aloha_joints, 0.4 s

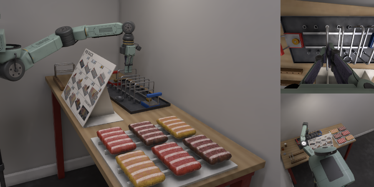R joints -34 111 91 62 71 99 -36, 850 11 130, 0 0 -100, 12 -99 0, 4. Torso joints 613. Base. Camera 275 -1334 505, 42 84 -34, 90 -43 5
[-0.588, 1.932, 1.583, 1.080, 1.240, 1.728, -0.633, 0.03, 0.613, 0.000, 0.000, 0.000]

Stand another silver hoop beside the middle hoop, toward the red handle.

[-0.597, 1.920, 1.589, 1.102, 1.246, 1.712, -0.641, 0.00, 0.613, 0.000, 0.000, 0.000]
